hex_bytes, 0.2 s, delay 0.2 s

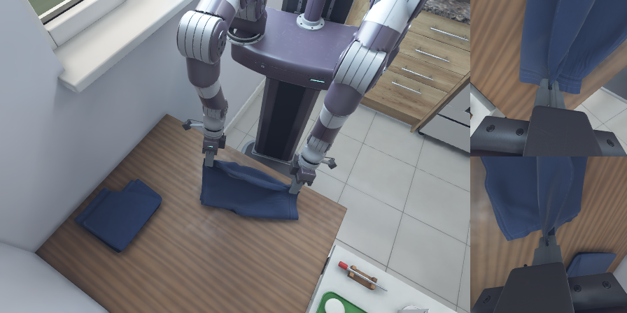R -68 845 471, -12 94 -33, -6 -34 -94, 3. L 231 879 385, -19 93 -31, 4 32 95, 4. Base. Camera 957, 2 86 51, 100 -3 0

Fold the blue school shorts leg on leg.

81B7568847B87E1817FC47EC86D83D844840805FB9800800800
